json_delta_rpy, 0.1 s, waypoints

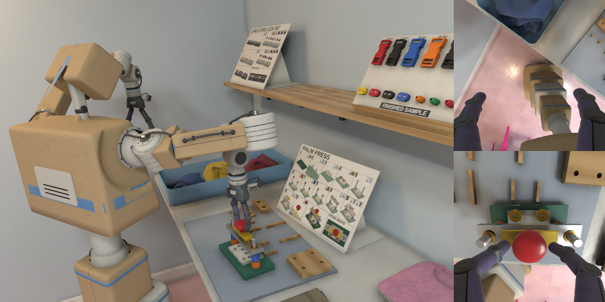R 243 -398 911, -1 0 -100, -58 -81 0, 57, tips 0 -37 146, 0 36 146. L 377 159 1160, 0 0 -100, 0 -100 0, 126, tips 0 75 146, 0 -74 147. Base. Camera -624 -977 1497, 78 55 -30, 54 -83 -10

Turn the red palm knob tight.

{"right": {"position": {"x": -0.1, "y": 0.2, "z": 0.3}, "rotation": {"roll": 0.1, "pitch": -0.3, "yaw": 40.8}, "grip": 0.46, "index": {"index_x": 0.0, "index_y": 0.1, "index_z": 0.0}}, "left": {"position": {"x": -0.1, "y": 0.2, "z": 0.3}, "rotation": {"roll": -0.1, "pitch": -0.1, "yaw": 0.0}}, "base": {"forward": -0.5, "left": -0.6, "turn_left": 0.0}}
